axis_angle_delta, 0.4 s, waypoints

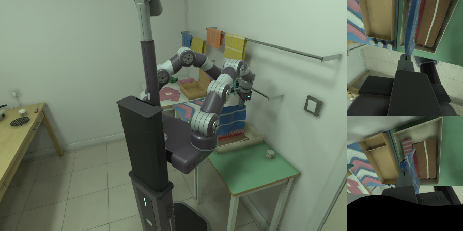R 609 -100 268, 15 19 -97, -53 -81 -24, 2. L 459 -9 276, 12 20 -97, -53 -82 -23, 2. Base. Camera -573 -630 927, 61 61 -50, 68 -73 -6

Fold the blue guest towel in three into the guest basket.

right position: 0.2 0.3 0.4; rotation: 0.94 -0.22 0.27 0.1; gripper: 0.3
left position: 0.1 0.3 0.4; rotation: 0.98 -0.19 0.06 0.7; gripper: 0.3
base: 0.0 0.0 0.0
